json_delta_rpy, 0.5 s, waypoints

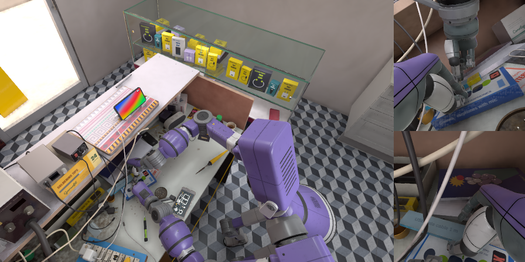R 624 -349 47, 41 29 -86, 51 -86 -5, 26, tips 15 19 124, 15 76 125, 6 43 73, -10 41 66. L 585 -288 35, 30 -50 -81, -47 66 -59, 0, tips 14 -46 122, 22 -52 126, 4 -49 125, -12 -47 122. Camera 468 217 1087, -18 -59 -79, -97 22 5

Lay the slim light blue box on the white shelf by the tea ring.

{"right": {"position": {"x": 2.4, "y": 1.5, "z": -14.0}, "rotation": {"roll": 0.0, "pitch": -0.1, "yaw": 0.5}, "grip": 0.03, "thumb": {"thumb_x": 0.4, "thumb_y": 9.2, "thumb_z": -0.4}, "index": {"index_x": 0.4, "index_y": -9.6, "index_z": -0.6}, "middle": {"middle_x": 0.0, "middle_y": -0.1, "middle_z": -0.4}, "ring": {"ring_x": 0.0, "ring_y": -0.1, "ring_z": -0.5}}, "left": {"position": {"x": 0.0, "y": 0.7, "z": -6.0}, "rotation": {"roll": 0.3, "pitch": 1.0, "yaw": 0.7}, "thumb": {"thumb_x": 1.0, "thumb_y": -0.5, "thumb_z": 0.0}, "index": {"index_x": -1.2, "index_y": 7.3, "index_z": -3.1}, "middle": {"middle_x": 0.3, "middle_y": 2.0, "middle_z": 0.0}, "ring": {"ring_x": 0.0, "ring_y": 0.1, "ring_z": 0.0}}}
